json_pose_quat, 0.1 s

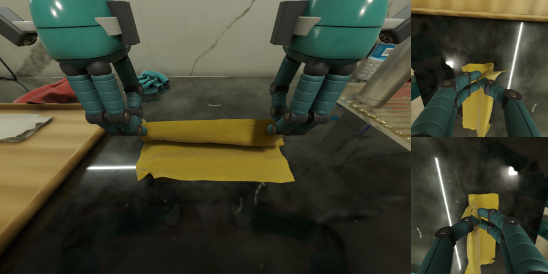R 358 -114 928, 1 -1 -100, -100 -1 -1, 0, tips 0 -8 146, 12 5 147, -12 3 147. L 359 109 927, 0 -1 -100, 100 0 0, 0, tips 0 6 146, 12 -5 147, -12 -6 148. Base. Head 0 42. Camera 192 0 1052, 74 0 -67, 0 -100 0
{"right": {"position": [0.358, -0.114, 0.928], "rotation": [0.001, 0.711, -0.703, 0.005], "gripper": 0.000, "thumb": [0.000, -0.008, 0.146], "index": [0.012, 0.005, 0.147], "middle": [-0.012, 0.003, 0.147]}, "left": {"position": [0.359, 0.109, 0.927], "rotation": [0.003, 0.708, 0.707, -0.003], "gripper": 0.000, "thumb": [0.000, 0.006, 0.146], "index": [0.012, -0.005, 0.147], "middle": [-0.012, -0.006, 0.148]}, "base": [0.000, 0.000, 0.000], "head": [-0.001, 0.734]}

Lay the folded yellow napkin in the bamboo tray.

{"right": {"position": [0.374, -0.110, 0.947], "gripper": 0.001, "thumb": [0.000, 0.013, 0.134], "index": [0.012, -0.013, 0.138], "middle": [-0.012, -0.013, 0.138]}, "left": {"position": [0.375, 0.112, 0.947], "rotation": [0.006, 0.707, 0.707, 0.000], "thumb": [0.000, -0.017, 0.133], "index": [0.012, 0.014, 0.137], "middle": [-0.012, 0.014, 0.138]}}
